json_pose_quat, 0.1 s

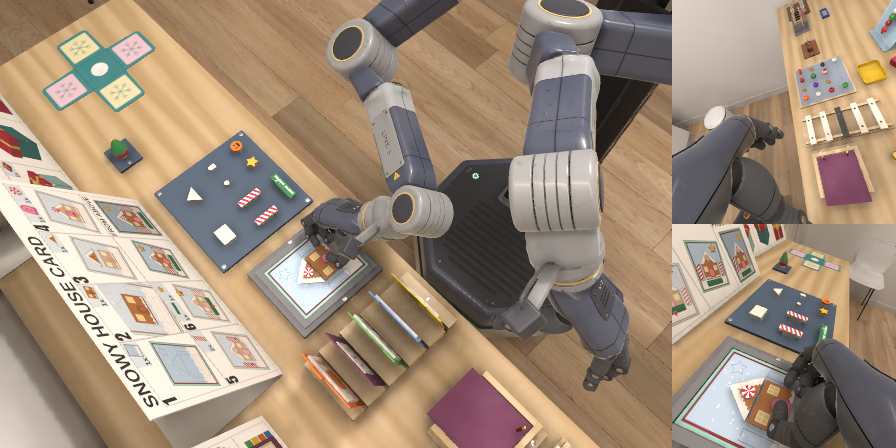R 571 -152 28, 38 -2 -93, -6 -100 0, 9, tips 18 30 107, 18 64 108, 7 43 74, -10 39 65, -22 39 60. L 554 195 276, 19 -12 -98, 20 -97 16, 96, tips 15 12 123, 21 -106 124, 4 -106 125, -13 -107 122, -28 -104 102. Camera 812 142 922, -30 -32 -90, -68 73 -3
{"right": {"position": [0.571, -0.152, 0.028], "rotation": [0.005, 0.981, -0.031, 0.191], "gripper": 0.009, "thumb": [0.018, 0.030, 0.107], "index": [0.018, 0.064, 0.108], "middle": [0.007, 0.043, 0.074], "ring": [-0.010, 0.039, 0.065], "little": [-0.022, 0.039, 0.060]}, "left": {"position": [0.554, 0.195, 0.276], "rotation": [0.070, 0.988, 0.110, 0.087], "gripper": 0.096, "thumb": [0.015, 0.012, 0.123], "index": [0.021, -0.106, 0.124], "middle": [0.004, -0.106, 0.125], "ring": [-0.013, -0.107, 0.122], "little": [-0.028, -0.104, 0.102]}}

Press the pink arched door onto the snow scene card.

{"right": {"position": [0.571, -0.152, 0.021], "rotation": [0.006, 0.981, -0.031, 0.191], "gripper": 0.010, "thumb": [0.018, 0.029, 0.108], "index": [0.017, 0.064, 0.108], "ring": [-0.010, 0.040, 0.065], "little": [-0.021, 0.039, 0.060]}}
